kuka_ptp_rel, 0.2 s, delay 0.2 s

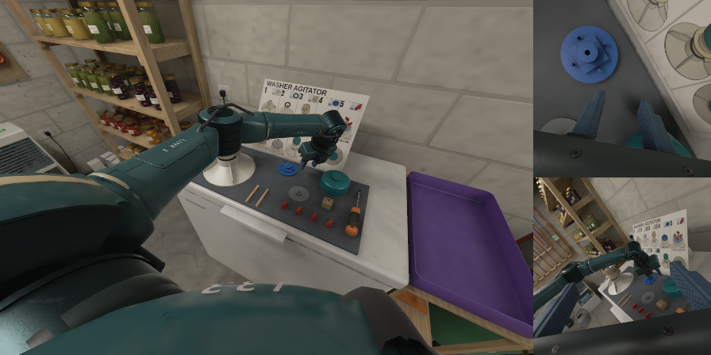R joints 132 98 -120 128 -25 32 -39, 402 -224 1223, 50 86 -7, 80 -49 -35, 110. L joints 83 13 -95 55 -111 81 91, 635 148 916, 23 24 -94, 72 -69 0, 40. Torso joints 423. Camera 102 39 1355, 63 34 -70, 47 -88 0

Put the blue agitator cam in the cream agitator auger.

L: PTP_REL {A1 0.04, A2 2.71, A3 0.01, A4 1.74, A5 -0.04, A6 -0.43, A7 -0.87}
